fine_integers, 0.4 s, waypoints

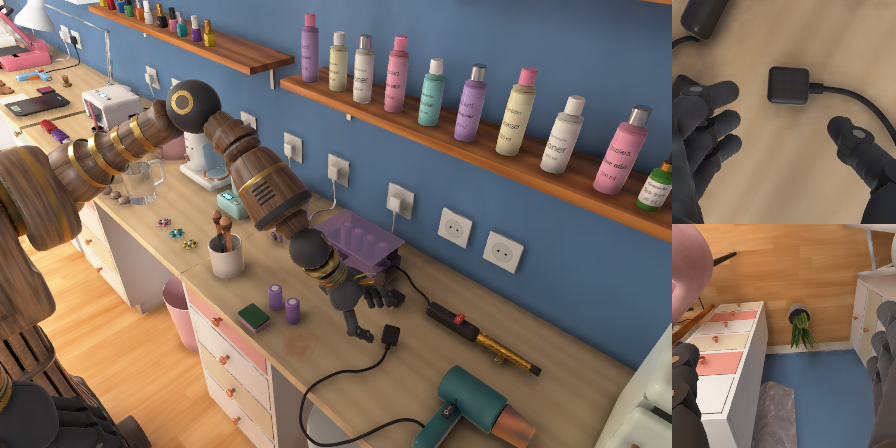R 665 29 319, 0 0 -100, 0 100 0, 126, tips 0 -75 145, 23 74 147, 0 74 147, -23 74 147. L 637 610 77, 41 40 -82, 41 -88 -23, 66, tips 0 43 145, 23 -41 147, 0 -41 147, -23 -41 147. Camera 1001 78 798, -54 59 -60, 73 69 3
66504,2881,31931,6,31412,-2,12610,0,-7529,14510,2303,7361,14675,0,7361,14675,-2303,7361,14675,63657,60973,7661,-26656,-4976,-7048,6564,0,4271,14515,2303,-4063,14670,0,-4063,14671,-2303,-4063,14671

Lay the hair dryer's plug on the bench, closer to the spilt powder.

66552,2893,31888,5,31418,-1,12610,0,-7528,14510,2303,7360,14675,0,7360,14675,-2303,7360,14675,65639,62971,3225,-26634,-4995,-7060,6629,0,4264,14525,2303,-4100,14673,0,-4100,14673,-2303,-4100,14673
